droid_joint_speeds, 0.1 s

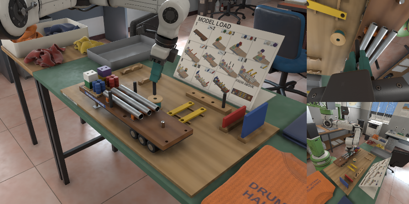R joints -24 87 97 100 -85 -99 2, 723 -151 185, -5 26 -96, -98 -20 -1, 11. Torso joints 447. Base. Camera -16 -607 606, 73 46 -51, 52 -85 -2

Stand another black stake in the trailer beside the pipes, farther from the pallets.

[-0.31, 0.05, 0.05, 0.75, -0.15, 0.02, -0.90, 1.00, 0.001, 0.000, 0.000, 0.00]
